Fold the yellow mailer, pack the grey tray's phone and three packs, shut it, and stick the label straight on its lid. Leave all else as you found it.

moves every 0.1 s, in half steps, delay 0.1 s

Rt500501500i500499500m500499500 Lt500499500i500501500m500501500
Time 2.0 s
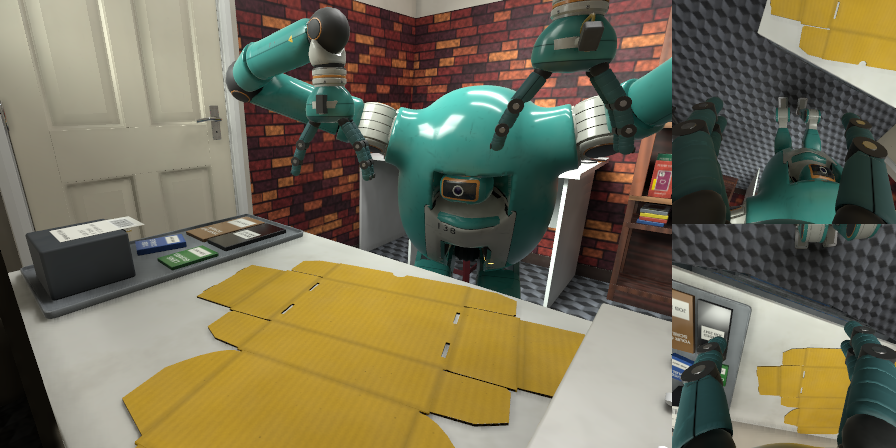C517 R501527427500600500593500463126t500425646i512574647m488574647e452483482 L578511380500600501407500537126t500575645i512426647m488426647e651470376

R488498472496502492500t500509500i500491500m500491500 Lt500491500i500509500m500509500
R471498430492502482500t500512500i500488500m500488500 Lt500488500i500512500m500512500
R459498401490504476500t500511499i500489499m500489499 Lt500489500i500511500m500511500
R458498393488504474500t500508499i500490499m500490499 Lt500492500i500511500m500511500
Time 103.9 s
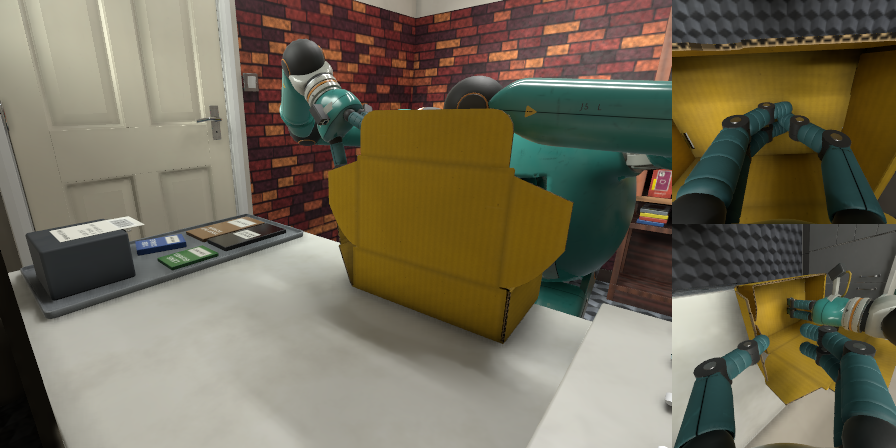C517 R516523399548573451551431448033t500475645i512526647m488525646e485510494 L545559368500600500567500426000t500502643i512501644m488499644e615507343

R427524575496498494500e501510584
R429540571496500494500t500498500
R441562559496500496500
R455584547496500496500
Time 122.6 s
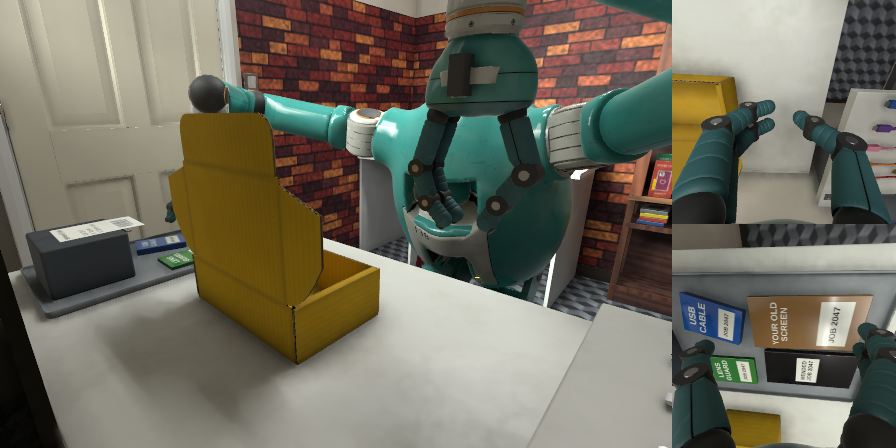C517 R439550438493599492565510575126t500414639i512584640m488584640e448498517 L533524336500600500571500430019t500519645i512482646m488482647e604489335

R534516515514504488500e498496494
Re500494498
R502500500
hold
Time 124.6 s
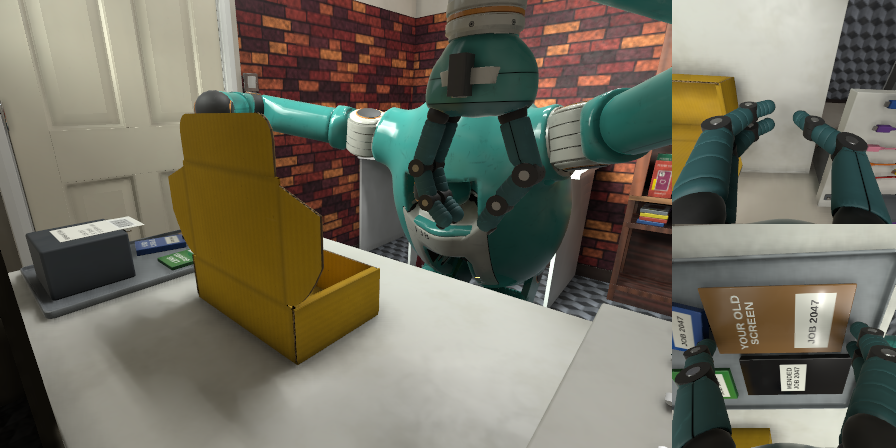C517 R445558440499600499568501573126t500416641i512578644m488578644e447500516 L533523336500600500571500430019t500519645i512482646m488482647e604489335

R502506504t500517508i500492504m500492504
Rt500513506i500496502m500496502
Rt500512505i500496502
R500506502t500509503m500498501
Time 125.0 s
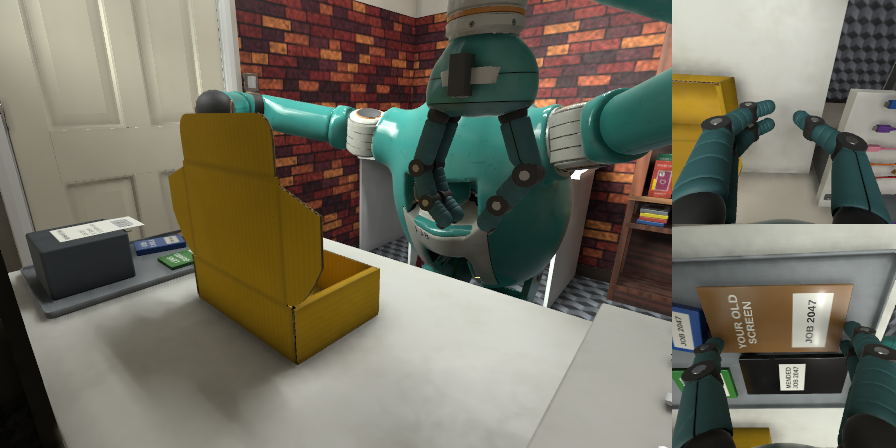C517 R445557440499600499568501573126t500423645i512573647m488572647e447500516 L533523336500600500571500430019t500519645i512482646m488482647e604489335

hold
Ri500496502m500497501
Rt500509503
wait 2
R500510502506500496500t500506502i500498501m500499501
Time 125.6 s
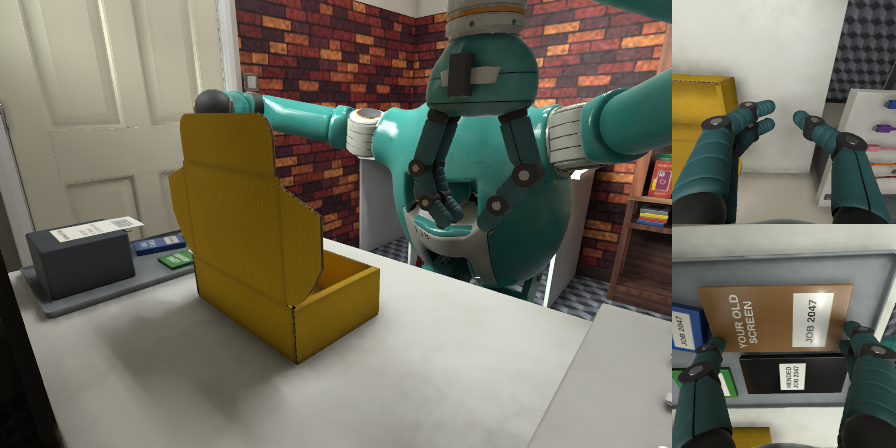C517 R445557440500600499568501573126t500425645i512573647m488572647e447500516 L533523336500600500571500430019t500519645i512482646m488482647e604489335

R502510504t500503501i500501500m500501500
R502492506506500496500t500493496i500509495m500510495
R502474506t500491495i500511494m500511494
R502476502t500491495
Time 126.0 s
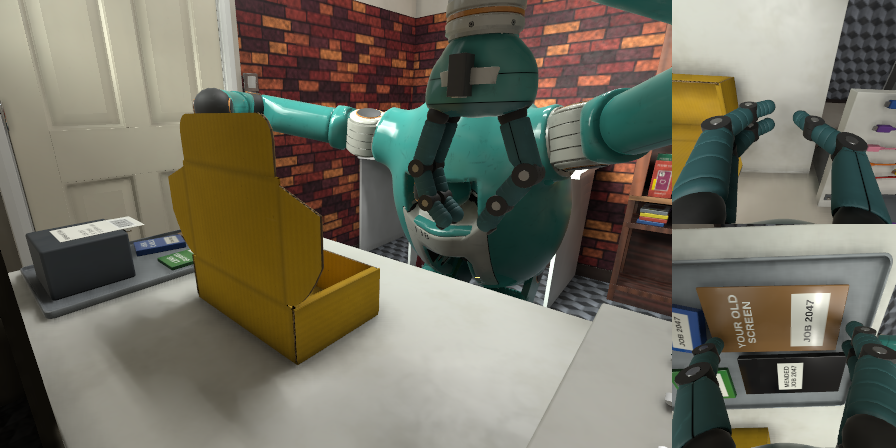C517 R445556441501600501568499573126t500421643i512577645m488577645e447500515 L533524336500600500571500430019t500519645i512482646m488482647e604489335

Rt500495497i500505497
R500498500t500499499
Rm500501499
hold
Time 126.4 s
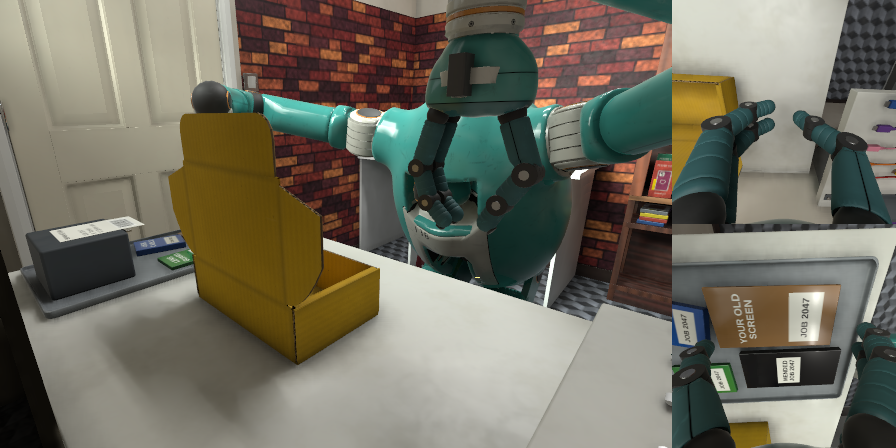C517 R445553441501600502568497573126t500415639i512584641m488583641e447499515 L533523336500600500571500430019t500519645i512482646m488482647e604489335

hold
R482478494494502504500t500496498i500504497m500504497
R464462487490502508500m500504497
R456482485488504512500t500497498
R460514487488504512500
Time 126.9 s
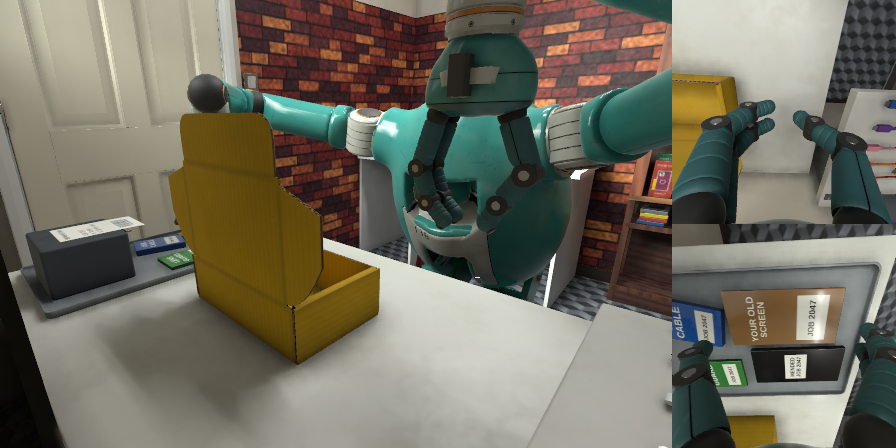C517 R441549440499600499569502573126t500412638i512587639m488586639e447498515 L533523336500600500571500430019t500519645i512482646m488482647e604489335

R474518494492502508500
hold
hold
R500500500
